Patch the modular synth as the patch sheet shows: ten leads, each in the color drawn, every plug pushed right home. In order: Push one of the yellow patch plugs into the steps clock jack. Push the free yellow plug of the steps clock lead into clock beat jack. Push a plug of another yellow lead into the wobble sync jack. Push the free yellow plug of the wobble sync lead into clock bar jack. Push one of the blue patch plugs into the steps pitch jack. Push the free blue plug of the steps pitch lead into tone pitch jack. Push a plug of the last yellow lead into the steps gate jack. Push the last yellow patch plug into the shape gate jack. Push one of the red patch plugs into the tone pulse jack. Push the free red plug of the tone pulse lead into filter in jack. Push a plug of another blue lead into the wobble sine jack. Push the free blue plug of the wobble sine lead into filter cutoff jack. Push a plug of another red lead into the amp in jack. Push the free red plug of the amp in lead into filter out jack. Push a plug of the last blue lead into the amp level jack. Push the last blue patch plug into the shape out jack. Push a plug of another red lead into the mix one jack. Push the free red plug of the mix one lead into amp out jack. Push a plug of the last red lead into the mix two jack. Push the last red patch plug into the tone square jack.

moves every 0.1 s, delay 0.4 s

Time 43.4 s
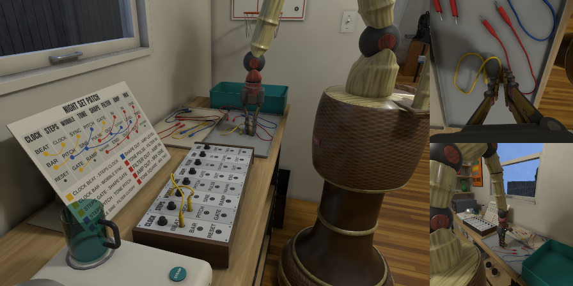C525 R535616531500600500599500486008e573449528

hold
hold
R501491500
R501479500
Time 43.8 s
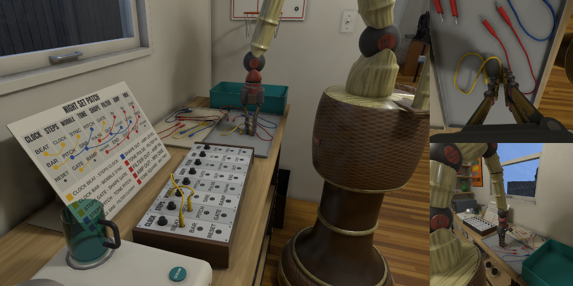C525 R535616531500600500599500486008e573449528

R500458500
R501441499
R501431499500499500500
R501429499501498500500
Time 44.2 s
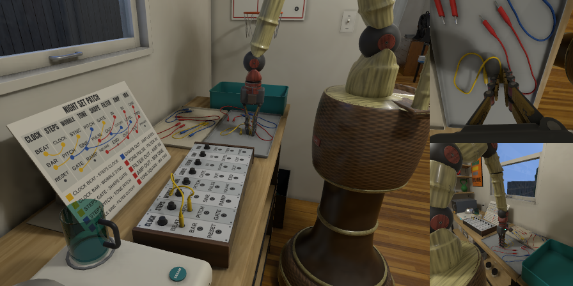C525 R535615531500600500599500486008e574449528

R500429499502496500500
R499429498503494500500
R500429497504493500500
R500429496504493500500
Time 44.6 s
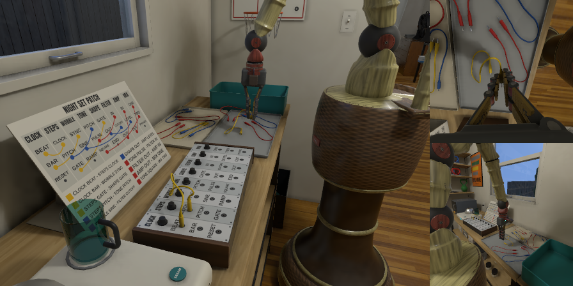C525 R536591531499600500599501487008e596432526

R500429496505492501500
R499430496505490501500
R499430494506489501500
R499429493507488501500
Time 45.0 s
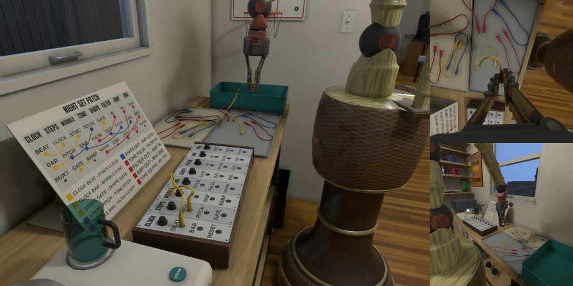C525 R535566530498600504600503494008e612424523

R498431490507487502500
R498434486507486502500
R497443479508486502500
R496453472508486502500
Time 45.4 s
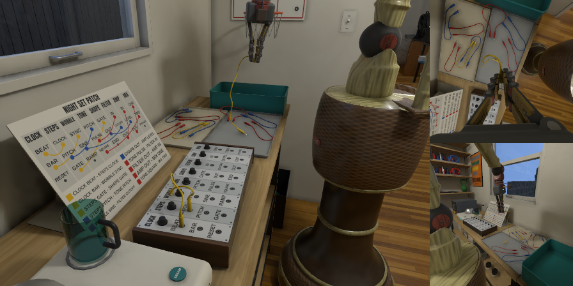C525 R535538528494599510600505507008e630418521

R495468466507486502500
R494480462507486503500
R494491457507486503500
R494497452507486503500
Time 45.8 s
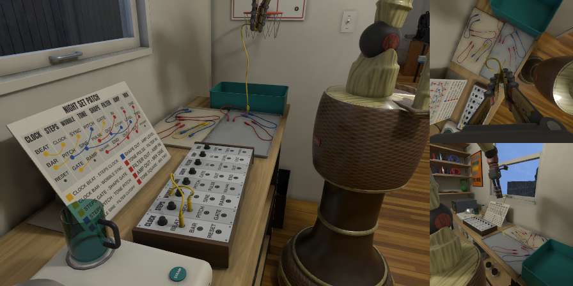C525 R534512522488597519596506526008e642416521

R493499446506486502500
R492499441506487502500
R491498438505488502500
R492499438504489502500
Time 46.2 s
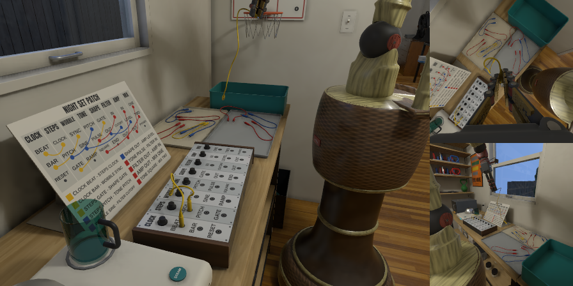C525 R532503506480594527589506546008e642416521

R493499445503491502500
R494499454503492502500
R495498462502493501500
R496498467502494501500
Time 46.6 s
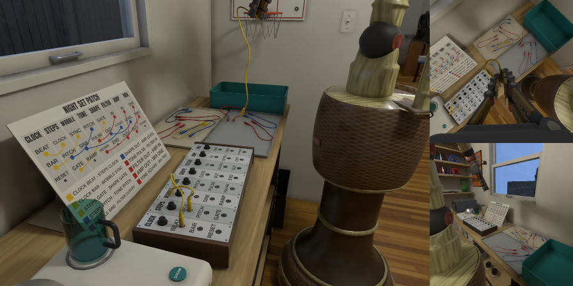C525 R529503482472590532579503561008e634417516

R497498472502496501500
R497499475501497501500
R498499483
R500498491
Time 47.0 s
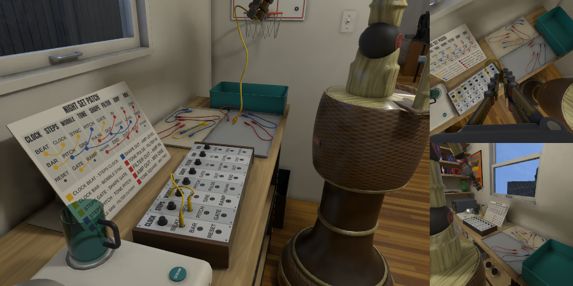C525 R526503461466588533571501570008e626418507

R501498498
hold
hold
hold
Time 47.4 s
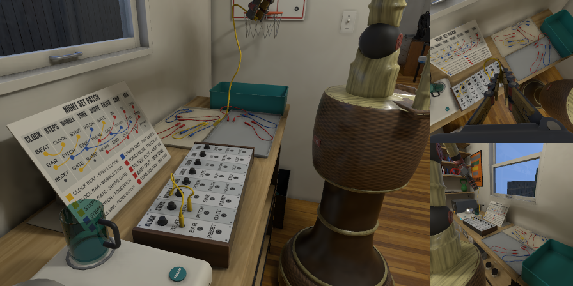C525 R525503450464587534568500574008e622420500

hold
hold
R501498502
hold
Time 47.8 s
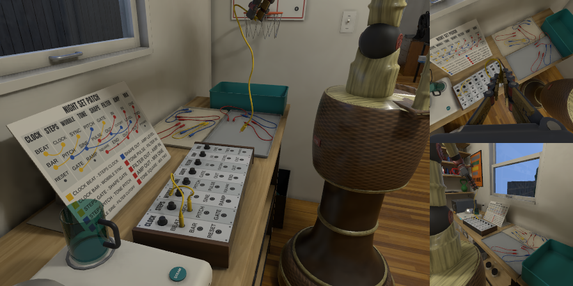C525 R525503449463587533568500574008e622420500

hold
hold
hold
hold
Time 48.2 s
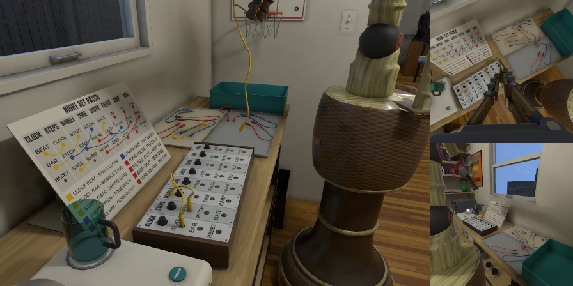C525 R524503449464587533568500574008e621420500

hold
hold
hold
hold
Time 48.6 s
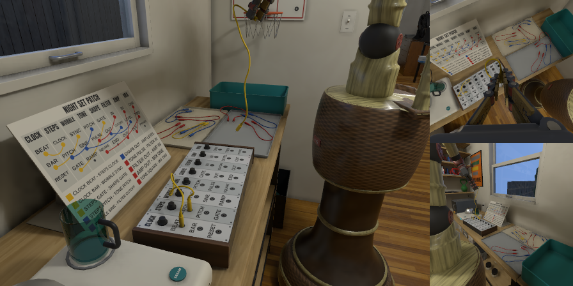C525 R524503449464587533568500574008e621420500

hold
hold
hold
hold
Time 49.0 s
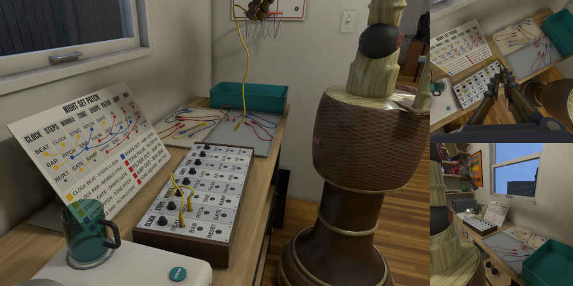C525 R524503449464587533568500574008e621420500

hold
hold
hold
hold
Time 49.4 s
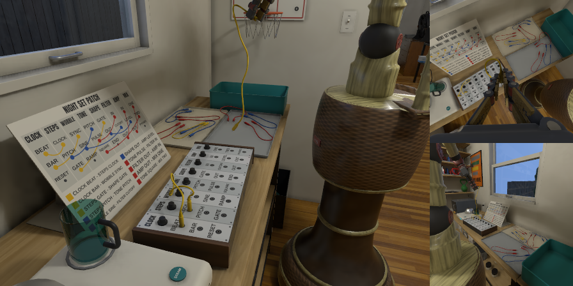C525 R524503449464587533568500574008e621420500

hold
hold
hold
hold
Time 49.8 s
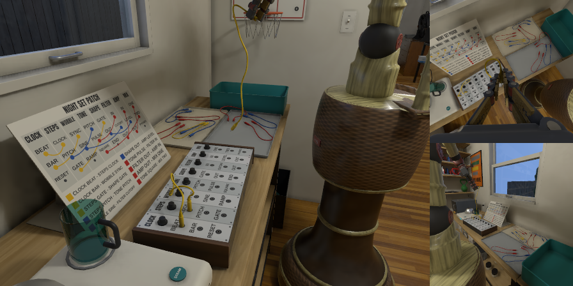C525 R524503449464587533568500574008e621420500

hold
hold
hold
hold
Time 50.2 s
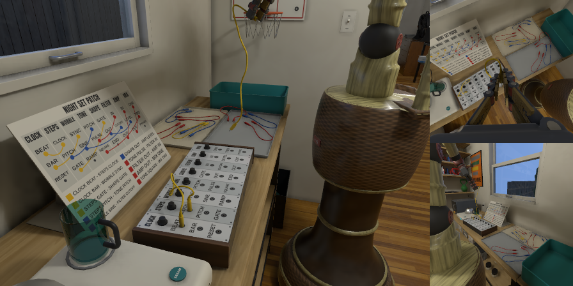C525 R524503449464587533568500574008e621420500

hold
hold
hold
R502503500
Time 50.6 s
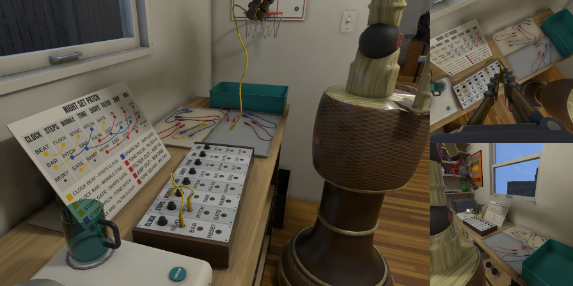C525 R524503449464587533568500574008e621420500

R503510498
R505525491
R506537482
R502542467
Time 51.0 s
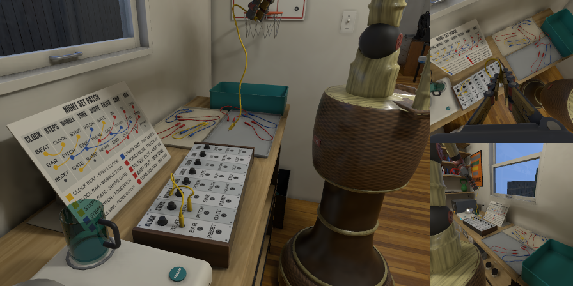C525 R524503449464587533568500574008e621420500

R495538453500499501500
R488531444503497506500
R486527442506494512500
R486524441509490518500
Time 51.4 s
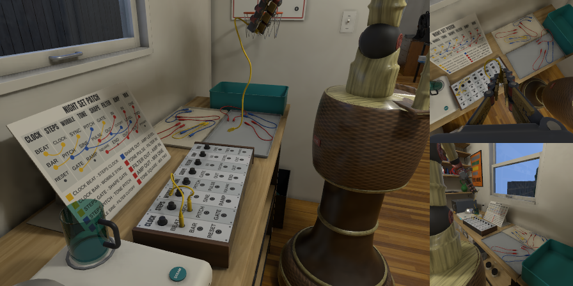C525 R526515443464587534568500573008e617423493

R486524443511488522500
R486532449511487524500
R485542457512487524500
R486553473512487524500
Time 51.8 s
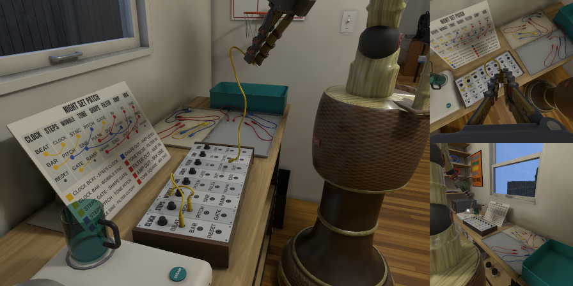C525 R522527423456582537565501576008e610431477

R487560487513487525500
R487563498513486525500
R484562502513486524500
R476558505512487522500
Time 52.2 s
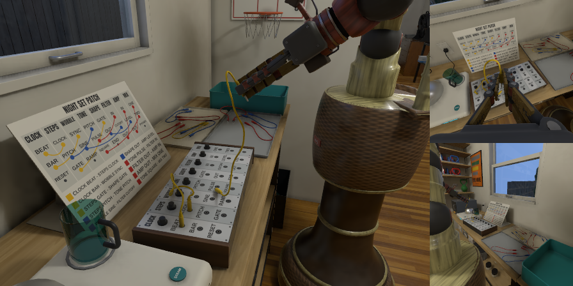C525 R516541401428558539551506586008e607447455

R467554507510489520500
R462548509507492514500
R463542510503495507500
R475532508
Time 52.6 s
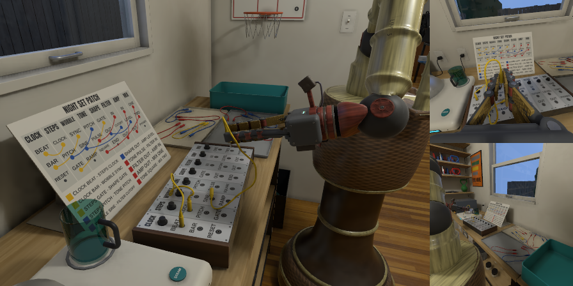C525 R510567397408523532533504594008e603471439

R489524505
R499514502
R501507502
R500501501500500500500
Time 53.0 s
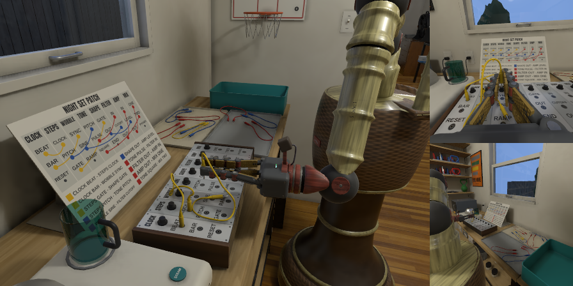C525 R494590400403501522522500597008e589501433

hold
hold
hold
hold
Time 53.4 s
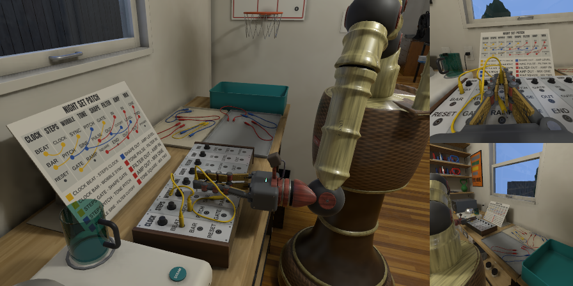C525 R493596400402501522522500598008e588505433

hold
hold
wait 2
R501498502500495500500
R501499503500489500500
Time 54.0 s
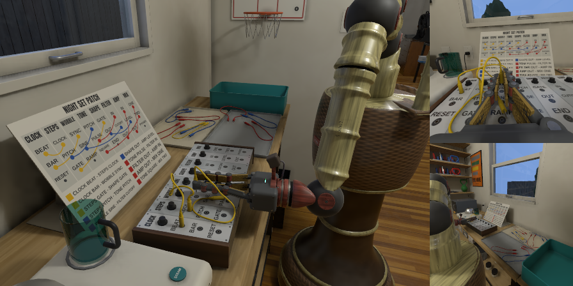C525 R492597400402501522522500598008e588506433

R501499504500486500500
R501499503500488500500
R502499501500492500500
hold
hold
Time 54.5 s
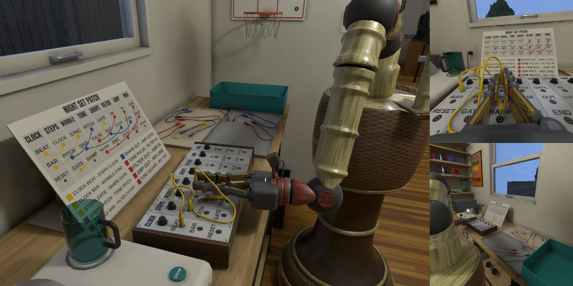C525 R492597400401501512512500599008e587502436

hold
R502497502
R504497502
R506497501499500501500
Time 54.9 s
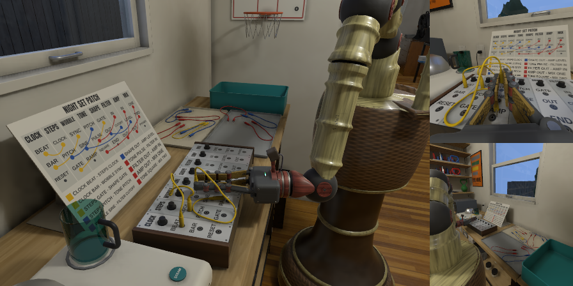C525 R493597401400501502502499600008e586501437

R506498500
R504500500
R502502501
R501505501
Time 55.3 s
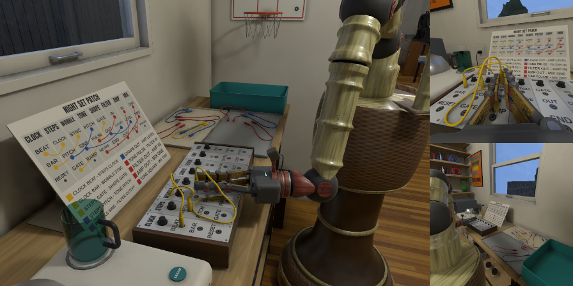C525 R493597401400501502502500600008e587501437

R501506501
R501507501
R502507501
R502511501500500499500
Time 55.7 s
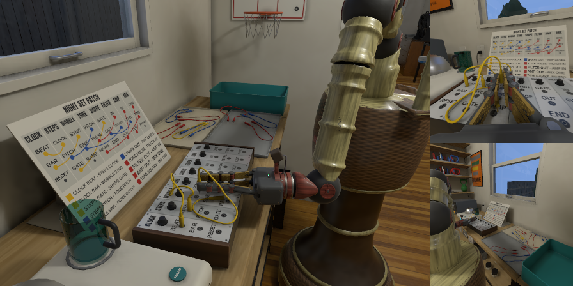C525 R494598401400500503503500600008e587503436

R502514501
Re495508492
hold
R502512502
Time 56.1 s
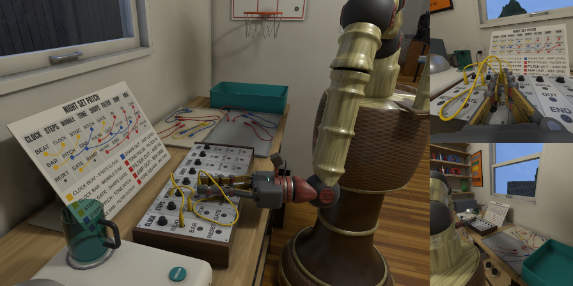C525 R494600401400498503503501600008e587506436

hold
R503510502
R503504502
R503498502
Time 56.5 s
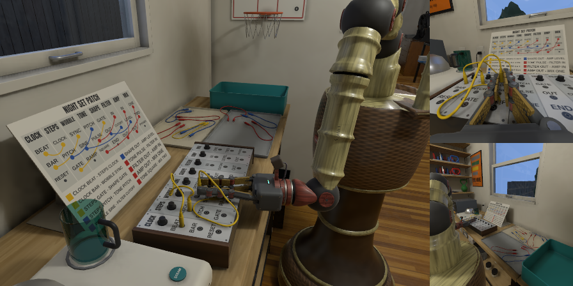C525 R494601400400497504504501600009e586507435

R502494502
R501491502
R501490503
hold
